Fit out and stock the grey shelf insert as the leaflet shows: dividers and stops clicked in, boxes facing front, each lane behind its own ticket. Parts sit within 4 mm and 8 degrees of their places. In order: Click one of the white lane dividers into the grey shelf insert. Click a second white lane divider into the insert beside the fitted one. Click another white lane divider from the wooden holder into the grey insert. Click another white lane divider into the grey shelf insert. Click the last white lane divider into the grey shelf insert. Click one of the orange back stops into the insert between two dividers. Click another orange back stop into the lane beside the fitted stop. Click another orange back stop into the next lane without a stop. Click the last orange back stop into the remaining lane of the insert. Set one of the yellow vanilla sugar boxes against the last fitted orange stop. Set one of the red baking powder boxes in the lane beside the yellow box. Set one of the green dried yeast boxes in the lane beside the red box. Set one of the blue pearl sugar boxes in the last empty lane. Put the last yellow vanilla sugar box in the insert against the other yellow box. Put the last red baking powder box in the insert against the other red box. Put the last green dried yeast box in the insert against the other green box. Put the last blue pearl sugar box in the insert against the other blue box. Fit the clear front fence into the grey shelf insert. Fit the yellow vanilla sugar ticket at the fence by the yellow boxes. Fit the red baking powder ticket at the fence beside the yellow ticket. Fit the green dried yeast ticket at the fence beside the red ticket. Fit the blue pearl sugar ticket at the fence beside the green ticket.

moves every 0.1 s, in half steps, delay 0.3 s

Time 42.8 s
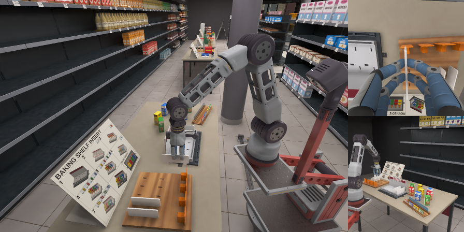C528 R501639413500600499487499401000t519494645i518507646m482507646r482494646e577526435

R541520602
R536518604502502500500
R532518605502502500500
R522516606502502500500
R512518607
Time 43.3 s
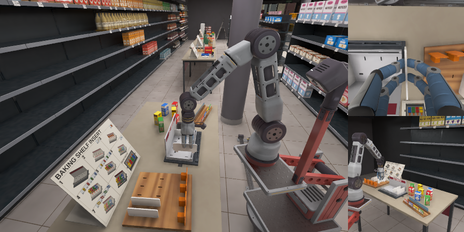C528 R514645442499600499484499401000t519494645i518507646m482507646r482494646e587523444

R493516602502502500500
R478514592502504500500
R470520579
R472526564
R479532543
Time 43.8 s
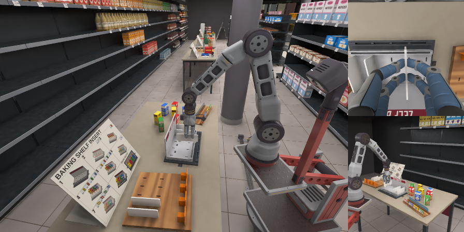C528 R517650470499600499482499402000t519494645i518507646m482507646r482494646e586523453

R487534526
R493522511
R499508504
R500500500
hold
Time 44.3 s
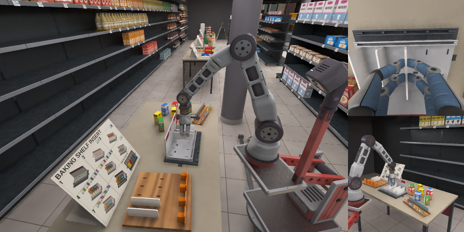C528 R511657483500600500481500402000t519494645i518507646m482507646r482494646e575528460

hold
R498504500498502500500
R498508500
R498512500498502502500
R498510500
R500510500
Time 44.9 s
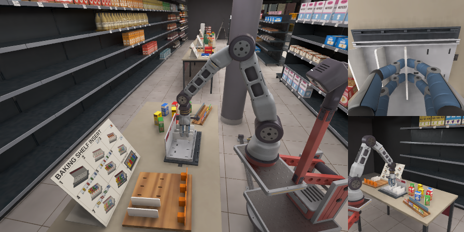C528 R511658483500600499481499402000t519494645i518507646m482507646r482494646e574528461

R500512500
R500512500
R500512500
R500510500
R500510500
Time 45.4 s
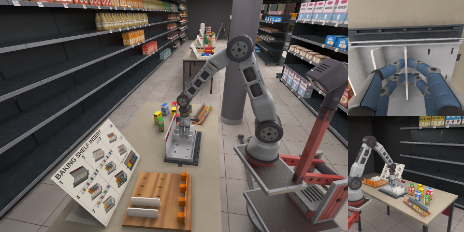C528 R511661483499600499480499402000t519494645i518507646m482507646r482494646e572529462

R500508500
R500510500
R500514500
R500516500
R500516500
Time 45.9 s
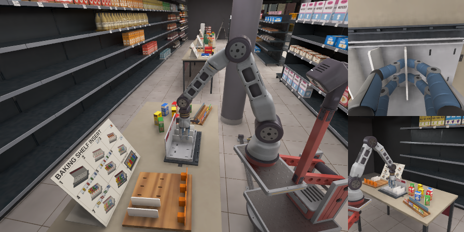C528 R511663483498600499480499402000t519494645i518507646m482507646r482494646e571530462

R500512500
R500506500
R500502500
R500498500
R502494500
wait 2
R500496500t500518490i500472483m500471483r500530482
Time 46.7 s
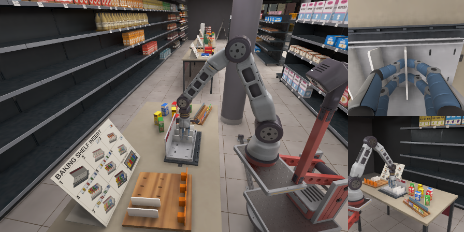C528 R511663483499600499480499402000t519494645i518507645m482507646r482494646e571530462

R500498500t500503499i500494498m500494498r500506498
Rt500499500i500500501m500500501r500499500
Ri500500499m500500499
R500498500t500500499i500500499m500500499r500500499
R500490500t500500499i500500499m500500499r500500499
R500468500t500497499i500503499m500503499r500497499
R497448492t500491500i500508500m500509499r500490499
R485446464t500487501i500512500m500512500r500487500
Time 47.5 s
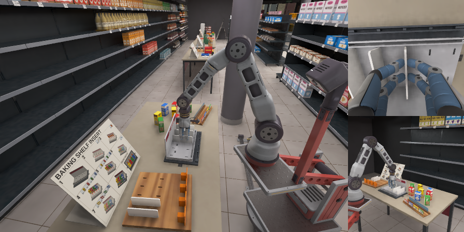C528 R511662483499600499480499402002t519491646i518509646m482510647r482491647e571530462

R471456431500498500500i500510501
R462476408t500495501
R457492399500496498500
R456502395
R456502393
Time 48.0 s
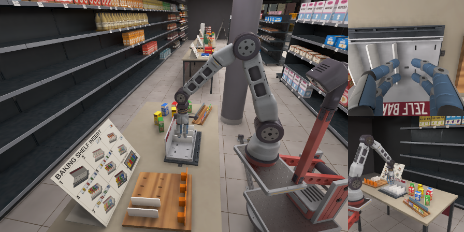C528 R508652475498600499481499402024t519479646i518519646m482520646r482480646e577527457

R456500393498498500500
R456500395498496500500
R456500395498496500500
R456502393500496500500
R456502395500496500500
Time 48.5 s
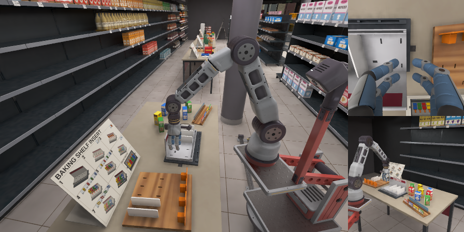C528 R495651444500600499483499401027t519478646i518521646m482522647r482478646e570529447

R456502395
R456502395498496500500
R456500393
R456500393498496500500
R456502395
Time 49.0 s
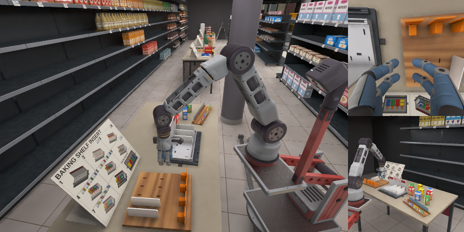C528 R484651416500600500486500401027t519478646i518521646m482522647r482478646e561535435

R459502400500498502500
R462502408500498502500
R467508418
R471516433498498500500
R480528454
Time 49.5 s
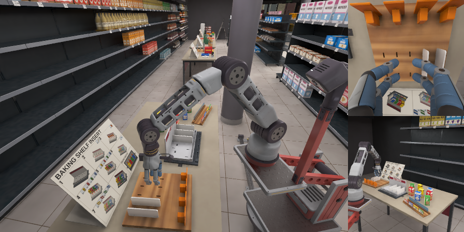C528 R473651389500600500489500401027t519478646i518521646m482522647r482478646e551544421

R489534475
R496524488
hold
R500500500
hold
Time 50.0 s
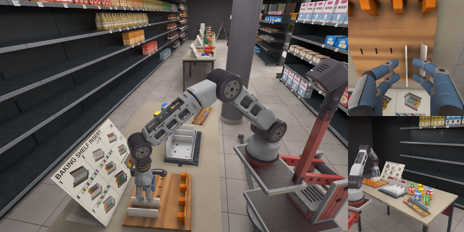C528 R467657375500600499490499400027t519478646i518521646m482522647r482478646e545554412

R500504502t500501500i500499500m500498500r500501500
R500522502t500505500i500495500m500495500r500505500
R500540500
R500544500t500505500i500495500m500495500r500505500
R500534500t500505500i500495500m500495500r500505500
Rt500505500i500495500m500495500r500505500
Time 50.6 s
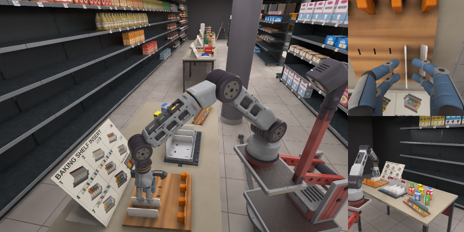C528 R467659375500600499490499400025t519479646i518520646m482520647r482479646e544555412

Rt500505500i500495500m500495500r500505500
Rt500505500i500495500m500495500r500505500
Rt500505500i500495500m500495500r500505500
Rt500505500i500495500m500495500r500505500
Rt500505500i500495500m500495500r500505500
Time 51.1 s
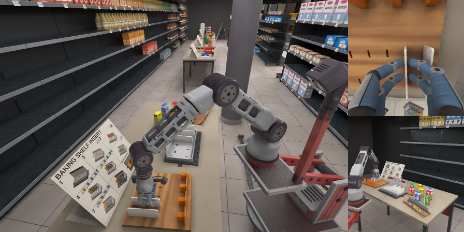C528 R467666375500600499490499400009t519488646i518513647m482513647r482487647e542557411

Rt500499500i500500499m500499500r500505500
R500498500t500512494i500482491m500482491r500517492
R500478500t500524485i500466477m500466477r500533478
R500454500t500532478i500456466m500456464r500542465
R502426500m500457465
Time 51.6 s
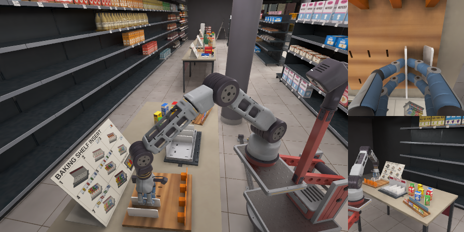C528 R467666375500600499490499400001t519492647i518509647m482509648r482492647e542557411

R504408501m500458466r500541467
R513394504
R521392507i500458467
R542402513
R563422520502502498500
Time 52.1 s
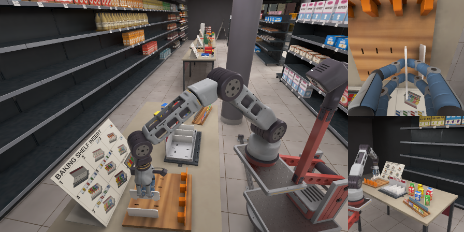C528 R468651375500600499490499400000t519494646i518507646m482507646r482494646e546552413

R581462534
R589498549500502500500
R585518566500504500500
R577524581
R566528590502502498500
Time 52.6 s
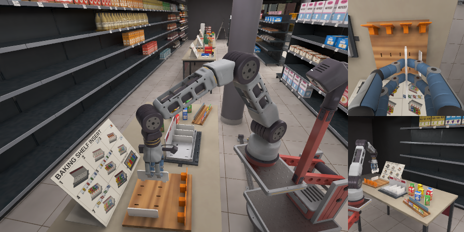C528 R478630379500600499490499401000t519494645i518507646m482507646r482494646e561538419

R560526593502502500500
R553526596500504500500
R549524601
R545526601502502498500
R543526601502502498500
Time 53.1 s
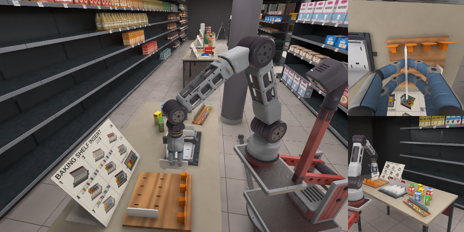C528 R500636402500600499487499401000t519494645i518507646m482507646r482494646e577527431

R538526604502504500500
R532526607
R522526606502502500500
R510524608
R493522602502502500500
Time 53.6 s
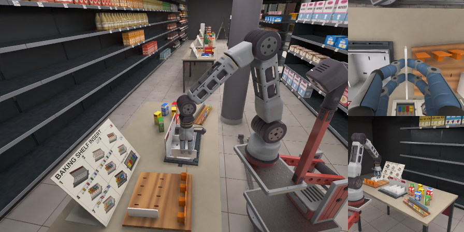C528 R512643429500600499484499401000t519494645i518507646m482507646r482494646e586523441

R480522593502504500500
R472524578
R472528564
R479534543
R487536526
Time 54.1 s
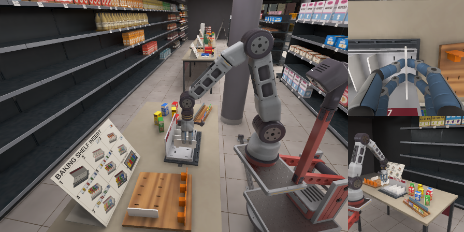C528 R513650456500600500482500402000t519494645i518507646m482507646r482494646e582524449

R493524511
hold
hold
hold
R498504500498500500500
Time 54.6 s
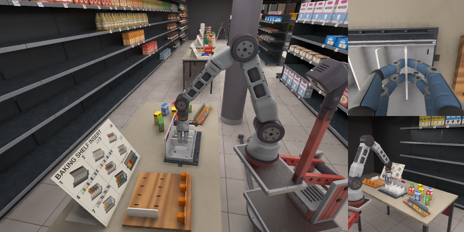C528 R508658467500600500481500402000t519494645i518507646m482507646r482494646e573528454

R496508501
R496510501
R498510500
R498510500
R500510500
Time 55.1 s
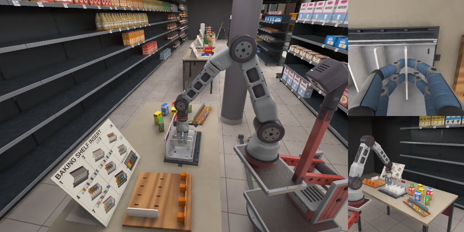C528 R507659467500600500481499402000t519494645i518507646m482507646r482494646e572528454

R500512500
R500514500
R500518500498500500500
R500520500
R500524500
